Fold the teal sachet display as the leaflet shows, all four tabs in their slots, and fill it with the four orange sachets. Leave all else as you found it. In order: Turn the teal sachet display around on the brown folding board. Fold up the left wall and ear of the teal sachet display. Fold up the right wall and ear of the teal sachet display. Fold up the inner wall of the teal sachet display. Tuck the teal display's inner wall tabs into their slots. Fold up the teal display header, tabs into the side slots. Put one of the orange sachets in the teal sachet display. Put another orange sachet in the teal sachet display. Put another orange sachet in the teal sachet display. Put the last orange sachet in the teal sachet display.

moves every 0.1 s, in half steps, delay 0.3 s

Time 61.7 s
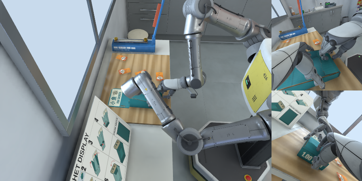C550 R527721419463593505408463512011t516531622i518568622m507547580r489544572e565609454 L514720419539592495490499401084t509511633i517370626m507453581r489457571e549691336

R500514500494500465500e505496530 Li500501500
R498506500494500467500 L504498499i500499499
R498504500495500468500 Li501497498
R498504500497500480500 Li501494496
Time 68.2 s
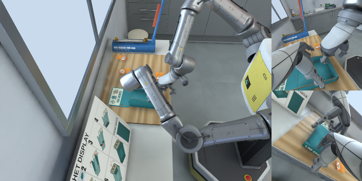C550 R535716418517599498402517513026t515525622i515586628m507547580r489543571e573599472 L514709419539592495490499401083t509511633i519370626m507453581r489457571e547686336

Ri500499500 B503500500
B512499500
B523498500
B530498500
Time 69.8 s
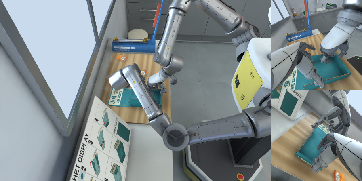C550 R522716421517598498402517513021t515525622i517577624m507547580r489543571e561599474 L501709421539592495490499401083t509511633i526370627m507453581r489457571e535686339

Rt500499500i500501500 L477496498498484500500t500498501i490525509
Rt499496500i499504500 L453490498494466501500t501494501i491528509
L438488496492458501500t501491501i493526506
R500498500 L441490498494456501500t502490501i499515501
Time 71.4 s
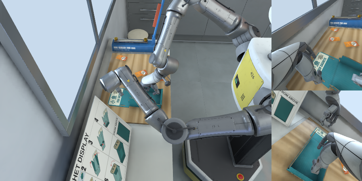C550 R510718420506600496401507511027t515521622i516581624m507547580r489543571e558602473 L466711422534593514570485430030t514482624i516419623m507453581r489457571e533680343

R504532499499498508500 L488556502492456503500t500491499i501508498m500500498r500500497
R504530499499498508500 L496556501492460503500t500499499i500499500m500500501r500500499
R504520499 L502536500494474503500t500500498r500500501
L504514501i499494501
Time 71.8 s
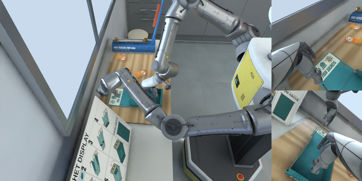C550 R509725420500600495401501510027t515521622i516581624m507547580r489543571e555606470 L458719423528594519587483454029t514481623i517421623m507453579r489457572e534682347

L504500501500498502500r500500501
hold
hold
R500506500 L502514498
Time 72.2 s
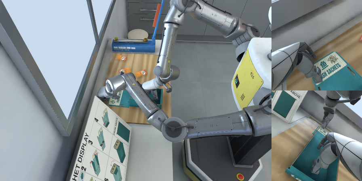C550 R509729420497600495400497509027t515521622i516581624m507547580r489543571e553610469 L456727423523595521595483472026t515479622i517420623m507453580r489457571e535688347

R498514500 L501528496
R500516500 L508524497e502508500
R500512500 L514508498
R502512500i500501500 L518504497
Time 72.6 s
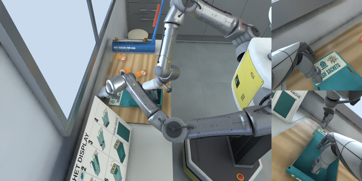C550 R509730420497600495400497509027t515521622i516581624m507547580r489543571e553611469 L457728424523595521595483472027t515479622i517419623m507453580r489457572e536689347

L515504495498500498500
L510498496497500494500i500501501
L506488497498502490500i500502501
Rt500501502 L504478497498506488500i500504501
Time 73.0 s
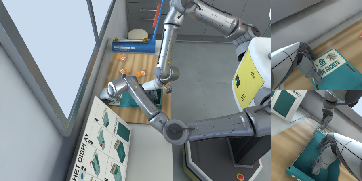C550 R509731420496600495401497510028t515520621i517580623m507547580r489543571e552612469 L458731423522595521595484472027t515479622i516418623m507453580r489457572e536690345

L504470497498508486500
R502510500502500502500 L504460497495508485500i501506499
Rt500501503 L508452499495508485500
L516442497495510483500i501508498
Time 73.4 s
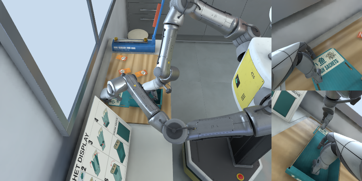C550 R509731420497600495400497510028t515520621i517581623m507547580r489543571e552612469 L460729423527594519593479471029t515479622i516416625m507453580r489457572e535688346

Ri500501501 L525436494495512483500
Rt500501503 L537436492494512487500i502511497
L547440490496512490500i502512497
L557450488496512490500i502514497
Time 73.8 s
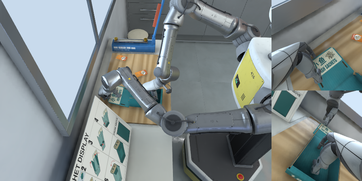C550 R509731420497600495400497509028t515520621i517581623m507547580r489543571e552612469 L461720422538591515589469467030t515479622i516414625m507453580r489457572e533679350

Rt500501503 L561460487496512489500i502514498
L563474487496510490500i501512500e498498468
L563484487497508494500i500506502
L560490483497508496500i499499504
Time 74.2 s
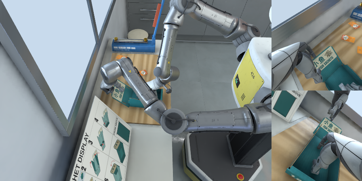C550 R509731420497600495400497509027t515520622i517581624m507547580r489543571e552611469 L468706420544589510584463461028t515479622i517417621m507453580r489457572e532674347

L556494486499506496500i498494505
L549498487499506496500i498491506
L541502489i497489506
L533506490498504498500i497487506
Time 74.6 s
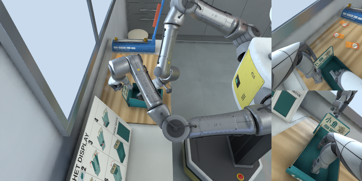C550 R509731420497600495400497509027t515521622i517581624m507547580r489543571e552612469 L479700419546589506581461457021t515479622i519431618m507453580r489457572e532674340

Rt500499503 L527508491500502500500i497485505
L519512495503498508500i497485505
Ri500500499 L513512496506496513500i497487505
L502496500504496510500
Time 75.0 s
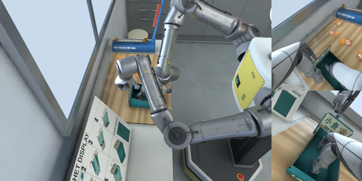C550 R509731420497600495400497509027t515521622i517581624m507547580r489543571e552612469 L488698416545589505580462453023t515479622i518427621m507453580r489457572e533676334

L492478501i498489504
Rt500499502 L489478504500498498500i498490502
R500514502 Li501503498
Rt500499502 Li501507497
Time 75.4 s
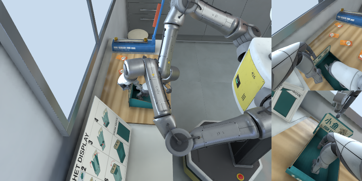C550 R509730420497600495400497509027t515521622i517581623m507547580r489543571e552612469 L490697416537592509584471454027t515479622i516419625m507453580r489457572e534679330

Li501507497
hold
hold
L500500500i500501500
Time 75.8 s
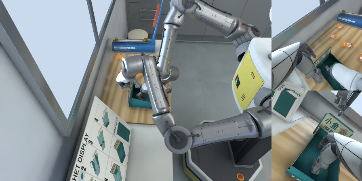C550 R509731420497600495400498509028t515520622i517581623m507547580r489543571e552612469 L489694416538592509584470455030t515479622i516414625m507453580r489457572e533677331

L498500500
hold
Rt500500502 L500500502
hold
hold
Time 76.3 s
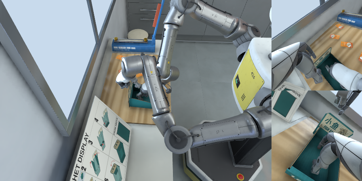C550 R509731420497600495400498509028t515520622i517581623m507547580r489543571e552612469 L488694416538592509584470455027t515479622i517419623m507453580r489457572e533677331

R498464502t499496504i500503502 L517488471497494507500t499504502i500496502
R494414503502498502500t497488508i499507506e538436508 L536476441494490513500t498507506i499493506
R497380507502496502500t498491504i499507506e556414519 L557474421493486519500t498508506i500493506
R507384519502494502500t499496501i500504504 L571478421492484522500
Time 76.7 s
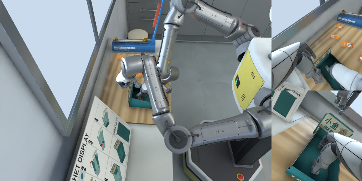C550 R509730420497600495400498509028t515520622i517581623m507547580r489543571e552612469 L489694416538592509584470455027t515479622i516419624m507453580r489457572e533677331

R524424557502494500500t500499500 L572484423492484522500e526480404
R538468593502496500500t500500501e540486605 L570488425491484520500e528464404
R546496614502496500500t500501500e538510623 L570490423489484518500e532450405
R551504617502496500500e544526636 L570490425489482520500e534454415
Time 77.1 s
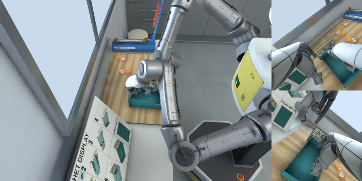C550 R508709423496600497400496506041t513511628i516589630m507547580r489543571e562597473 L500690401523597508592481465040t513488629i516411630m507453580r489457572e537679317

R554506614502496498500e554534637 L572488423489482520500e538442416
R556512610504496497500e564544633 L569490427491484518500e538452428
R556532602504496499500 L544492452494490511500
R557558585e541568596 L519496480
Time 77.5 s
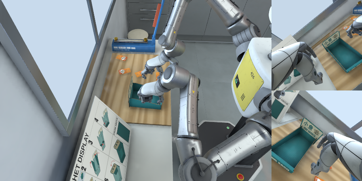C550 R517707446496600498400496503040t513512629i516589630m507547580r489543571e572596497 L513688385507600503597494478040t513488629i516411630m507453580r489457572e543670297

R545584559502496500500e508578568
R531596537
R517566515502498500500
R509524503
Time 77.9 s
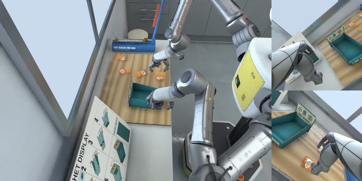C550 R529716465497600499400497501040t513512628i516589630m507547580r489543571e584606522 L520687377499600500599501484040t513488629i516411630m507453580r489457572e549664287

hold
hold
hold
hold
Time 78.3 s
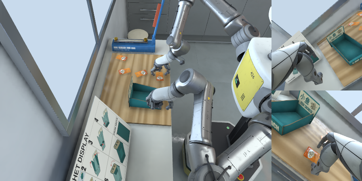C550 R531727469497600500400497499040t513512628i516589630m507547580r489543571e581616527 L520687377500600500599500484040t513488629i516411630m507453580r489457572e549663287

R500500500
hold
hold
hold
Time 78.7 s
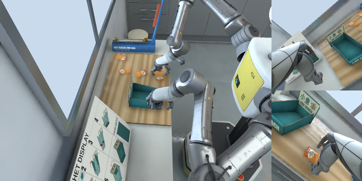C550 R531727469497600500400497499040t513512628i516589630m507547580r489543571e581616527 L520687377500600500599500484040t513488629i516411630m507453580r489457572e549663287

R500516498t501504496i500497496
R497530496t502507494i500493494
R498528498t502510495i500491495
R500514500500500500500t502510497i501490497
Ri501490499
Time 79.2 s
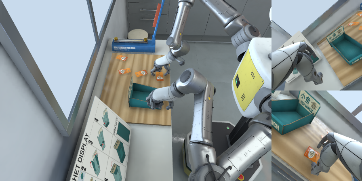C550 R531729468497600500400497499036t513515626i516587628m507547580r489543571e580617527 L520687377500600500599500484040t513488629i516411630m507453580r489457572e549663287

Ri501491500
Rt501508501i501490500
Rt502509501i501495500
Rt502510501i501495500
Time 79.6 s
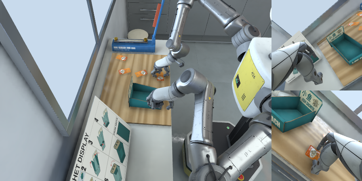C550 R531731468498600500400498499025t515520621i517574624m507547580r489543571e578620527 L520687377500600500599500484040t513488629i516411630m507453580r489457572e549663287

Rt502512500i501494500
R502504500t502512500
Rt501505500
Rt501505500
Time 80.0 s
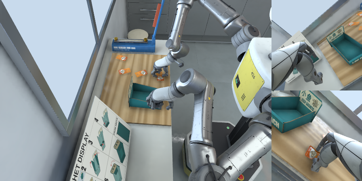C550 R531731468497600500400497499016t516527622i518570624m507547580r489543571e578620527 L520687377500600500599500484040t513488629i516411630m507453580r489457572e549663287

Rt500503499i500496498
Rt501508498i502491497m500500498r500500498
Rt501511496i502487495m500500496r500500497
Rt501510497i502489496r500500497
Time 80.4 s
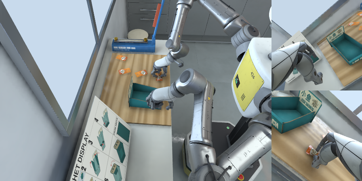C550 R530731468497600500400497499007t517535623i518568624m507547580r489543571e578620527 L520687377500600500599500484040t513488629i516411630m507453580r489457572e549663287

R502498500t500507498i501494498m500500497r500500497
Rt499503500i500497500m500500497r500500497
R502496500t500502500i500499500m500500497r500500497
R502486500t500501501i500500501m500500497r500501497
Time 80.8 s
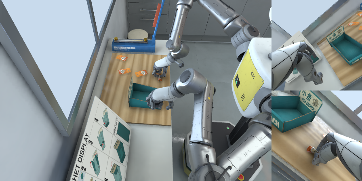C550 R531732468497600500400497499000t518542620i520559621m507547576r489543568e578620527 L520687377500600500599500484040t513488629i516411630m507453580r489457572e549663287

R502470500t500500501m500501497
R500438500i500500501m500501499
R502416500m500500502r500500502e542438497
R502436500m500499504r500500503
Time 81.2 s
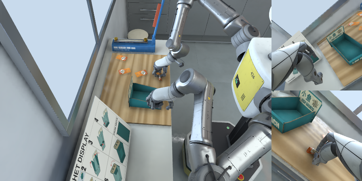C550 R531730468497600500400497499000t518542621i520559622m507547572r489544564e579620527 L520687377500600500599500484040t513488629i516411630m507453580r489457572e549663287

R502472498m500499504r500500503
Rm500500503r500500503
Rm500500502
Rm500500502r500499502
